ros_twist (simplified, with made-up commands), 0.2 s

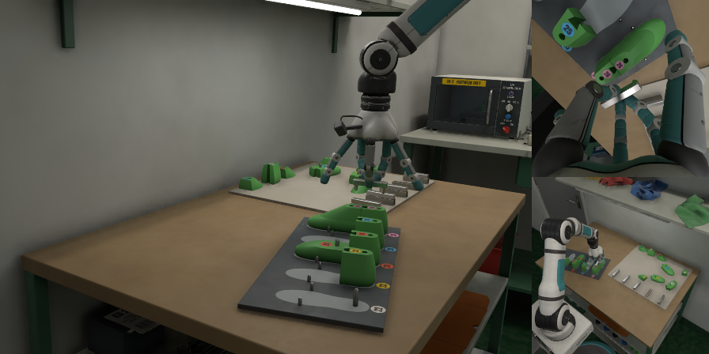R 551 244 117, -1 -2 -100, 28 -96 2, 11, tips 0 -14 146, 92 -30 144, 8 12 146, -8 11 146, -100 -32 140. Base. Camera 135 1314 385, 52 -82 -23, -84 -54 3

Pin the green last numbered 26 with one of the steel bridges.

twist: {linear: {x: -0.017, y: 0.107, z: -0.052}, angular: {x: 0.02, y: -0.03, z: 0.07}}
gripper: {position: 0.000}
thumb: {thumb_x: 0.000, thumb_y: 0.000, thumb_z: 0.000}
index: {index_x: 0.000, index_y: 0.000, index_z: 0.000}
middle: {middle_x: 0.000, middle_y: 0.000, middle_z: 0.000}
ring: {ring_x: 0.000, ring_y: 0.000, ring_z: 0.000}
little: {little_x: 0.000, little_y: 0.000, little_z: 0.000}
cmd_vel: {linear: {x: 0.000, y: 0.000}, angular: {z: 0.00}}
